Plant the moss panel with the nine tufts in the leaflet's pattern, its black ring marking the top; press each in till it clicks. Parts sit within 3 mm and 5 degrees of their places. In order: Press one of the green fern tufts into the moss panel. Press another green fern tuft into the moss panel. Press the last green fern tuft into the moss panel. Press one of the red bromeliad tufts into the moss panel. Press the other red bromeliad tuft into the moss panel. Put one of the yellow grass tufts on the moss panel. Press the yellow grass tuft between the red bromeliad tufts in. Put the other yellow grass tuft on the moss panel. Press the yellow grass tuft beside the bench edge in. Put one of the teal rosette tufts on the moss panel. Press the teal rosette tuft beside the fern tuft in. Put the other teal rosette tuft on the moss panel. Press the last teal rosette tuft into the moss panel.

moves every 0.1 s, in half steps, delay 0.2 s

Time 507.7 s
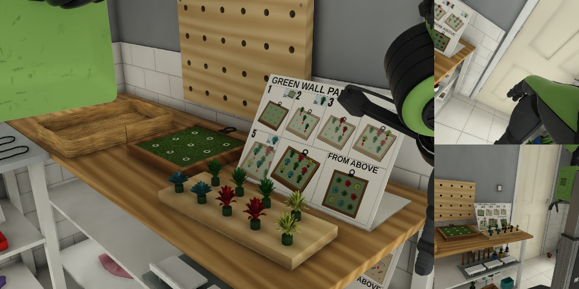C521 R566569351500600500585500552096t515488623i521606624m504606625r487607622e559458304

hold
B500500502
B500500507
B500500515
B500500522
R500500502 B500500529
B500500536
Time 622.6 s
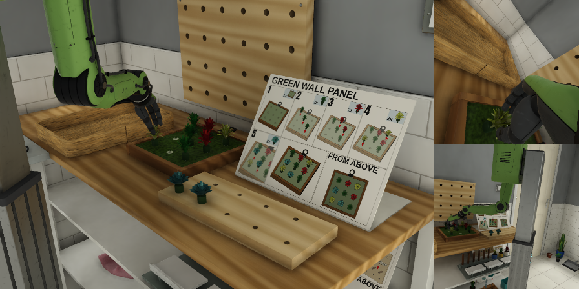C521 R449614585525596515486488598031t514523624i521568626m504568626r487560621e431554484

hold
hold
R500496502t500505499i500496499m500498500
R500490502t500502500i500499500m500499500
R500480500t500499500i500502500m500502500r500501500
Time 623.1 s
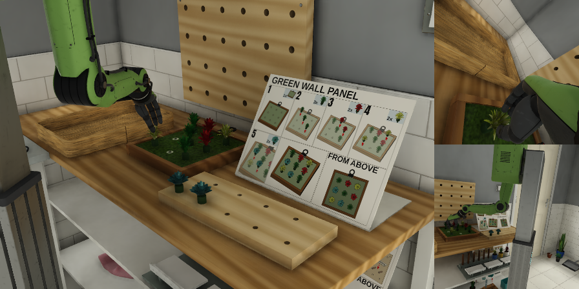C521 R449612585525596515486488598024t515526624i521565625m504565625r487560621e431554484

R500470500500498500500t500497500i500504500m500504500r500503500
R500464500t500492500i500510500m500508500r500511500
R500464500t500485500i500516500m500515500r500520500
R500478498t500479500i500522500m500522500r500526500
Rt500484500r500519500
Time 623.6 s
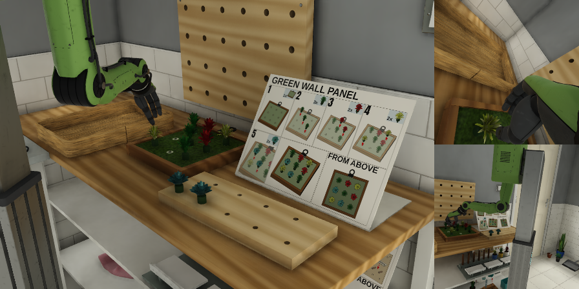C521 R449605585525596516485488598035t515521624i521571625m504571625r487567621e430554483

R500500500m500510500r500511500
hold
Rr500502500 B500500499
B500500490
B500500472
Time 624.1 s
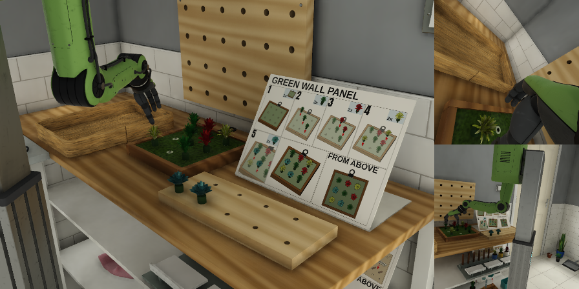C521 R449603585525596516485488598073t515503624i521590625m504591625r487591622e430554483

R502500500500500500500 B500500455
B500500446
B500500447
B500500457
B500500473
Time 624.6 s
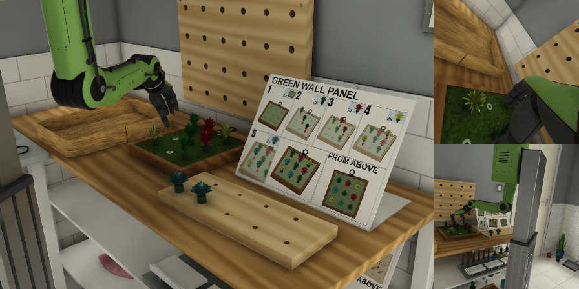C521 R467603574527596511501488599073t515503624i521590625m504591625r487591622e432554476

hold
R499500502
hold
hold
hold
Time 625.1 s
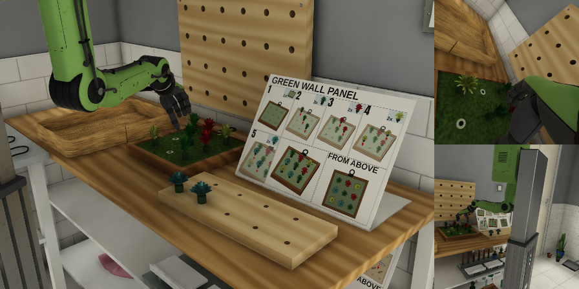C521 R472603571527596510505488599073t515503624i521590625m504591625r487591622e432554474

R502500473500502500500
R503500444500506500500
R505500417500508500500
R507500402500510500500
R507500393500510500500
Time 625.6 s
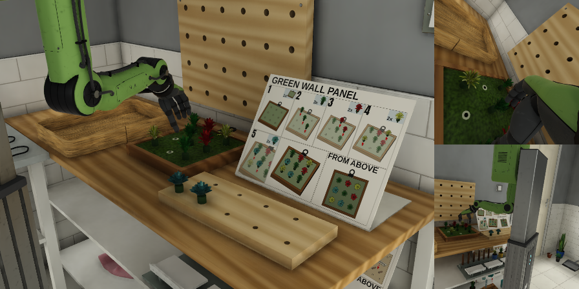C521 R472603560528596509509488599073t515503624i521590625m504591625r487591622e431554464

R507500391500508498500
R507500391498506499500
R507500393498506499500
R509500393
R508502395498500499500
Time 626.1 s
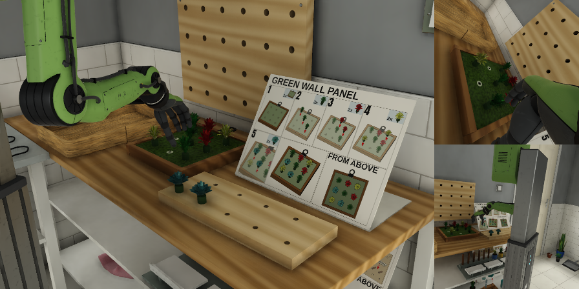C521 R474603531529595507516488598073t515503624i521590625m504591625r487591622e433549436

R507506408
R507510424498498500500
R506520447498498500500
R503526470
R502518489
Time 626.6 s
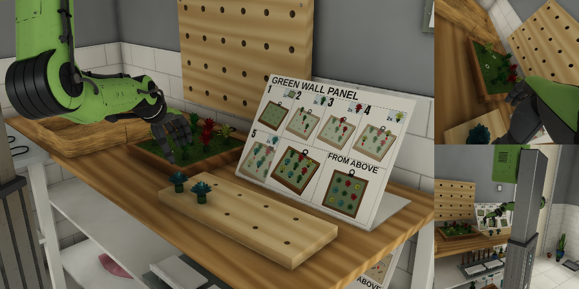C521 R475605508529596506515489598073t515503624i521590625m504591625r487591622e440537415

R500506498
hold
R500500500
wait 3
R502500500
hold
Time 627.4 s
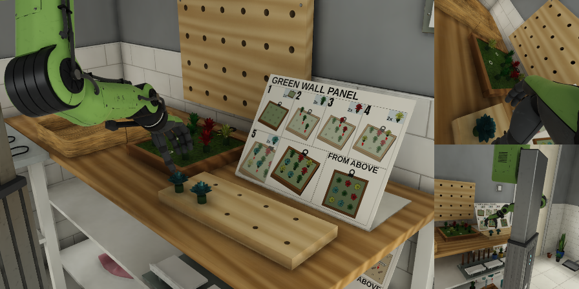C521 R475608507529596506515490598073t515503624i521590625m504591625r487591622e440537415

hold
hold
R499524496t500505500i500494500m500495500r500495500
R500550492
R501562494t500505500i500494500m500495500r500495500
R501562498500502500500t500505500i500495500m500495500r500495500
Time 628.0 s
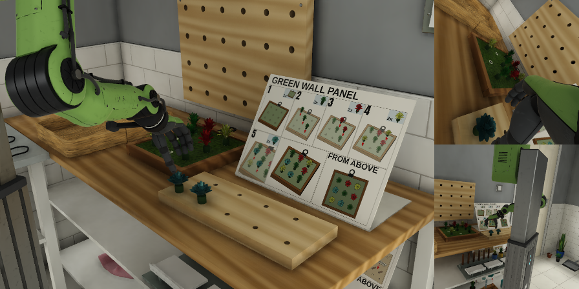C521 R476611506529596505515490598068t515505624i521587625m504588625r487589622e439538416

R500550500t500505500i500495500m500495500r500495500
R500536500t500504500i500495500m500495500r500495500
R498518500t500504500i500495500m500495500r500495500
Rt500504500i500495500m500495500r500495500
Rt500504500i500495500m500495500r500495500
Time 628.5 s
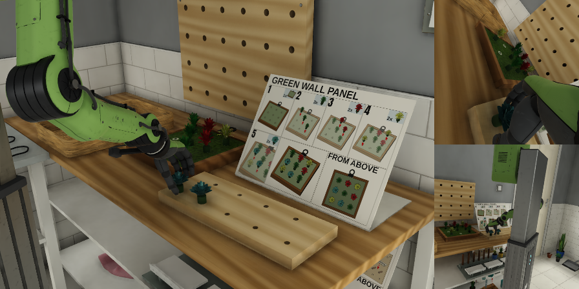C521 R476625506529595505516490598053t515512624i521579625m504581625r487581622e437542421

Rt500504500i500495500m500495500r500495500
Rt500504500i500495500m500495500r500495500
Rt500504500i500495500m500495500r500495500
Rt500504500i500495500m500495500r500495500
Rt500504500i500495500m500495500r500495500
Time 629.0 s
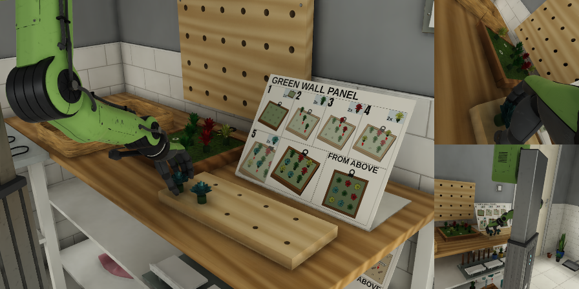C521 R476625506529595505516490598039t515518624i521571625m504573625r487573622e437542421

Rt500504500i500495500m500495500r500495500
Rt500499500i500501500m500495500r500495500
Rt500499500i500501500m500495500r500494500
Rm500495500r500494500
Rm500495500r500494500
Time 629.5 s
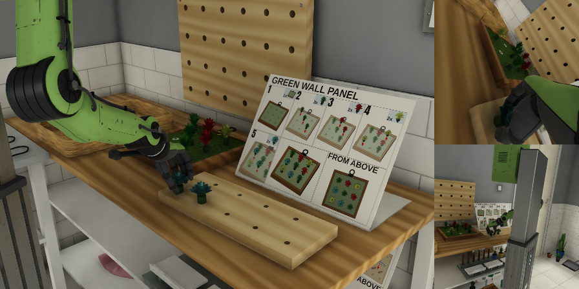C521 R476625506529595505516490598032t515519625i521568626m504565625r487567622e437542421

Rt500507499i500497499m500500499r500497500
Rt500514498i500493499m500499499
Rt501520496i500491498m500497498
Rt500514497i500493498m500495498
Rt500509498i500494498r501498499
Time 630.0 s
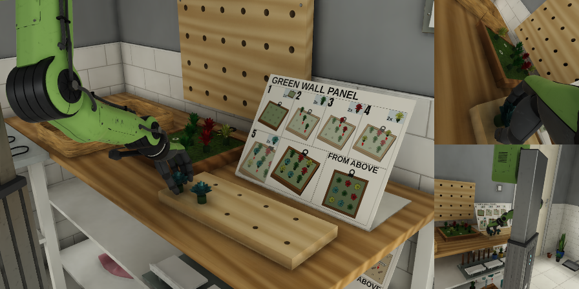C521 R476625506529595505516490598027t516523624i521566625m504563625r487562622e437542421

hold
Rt500508499i499496499m500496499
R500496500m500497499
R500474500
R500448500500498500500
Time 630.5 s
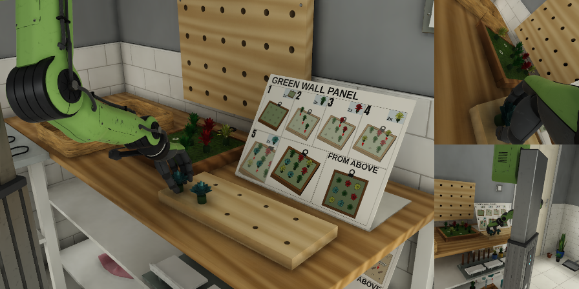C521 R476625506529595505516490598026t515523624i521565624m504563625r488562622e437542421

R498424500500494498500
R496408507501492496500
R493412530501494496500
R489426558501498496500t500511498i500495499
R483454584501502498500t500510498i500496499
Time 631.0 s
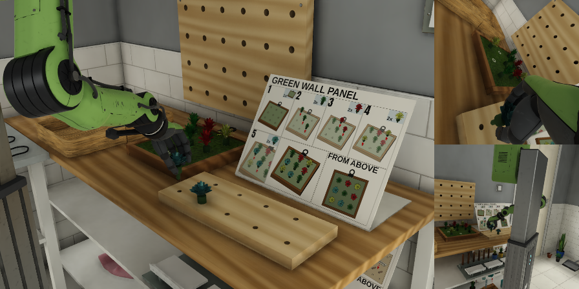C521 R475607507531595507511489599026t515523624i521565624m504563624r487562622e440537414

R480480599502502501500
R481494603
R481498603500498502500t500509499i500496500
R481500603499494502500r500498499
R479500604499490502500i500495499
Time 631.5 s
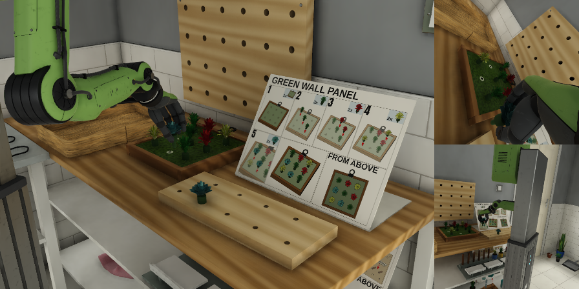C521 R471598531531595508512488599025t516524623i521565624m504563625r487562622e429549438

R478500604499488502500t500512498i499493498m500496499
R478504604499488502500t500514497
R482520597499488502500t501515497m500495499
R483538584496488501500
R487554557i500493498
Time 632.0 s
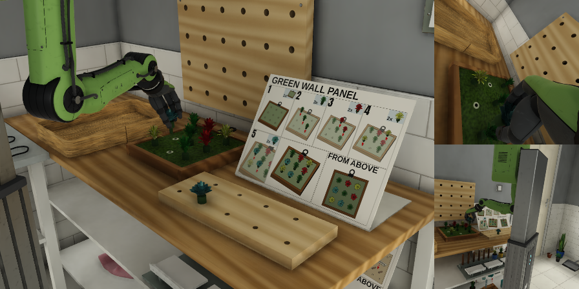C521 R466599559529595509503490599025t515524624i521565624m504563625r487561622e426554466

R492562529500496500500
R494556510
R497540503500500500500
R498522499t500511498i500495499m500496498
Rt500508499i500497500
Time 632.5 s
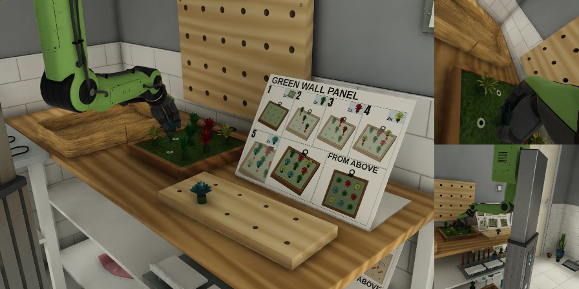C521 R464614570528596508497492600024t515524624i521564624m504563625r487562622e428553475

hold
R500500500m500497499
Ri499495499
R497506505500502502500
R494512508501502504500
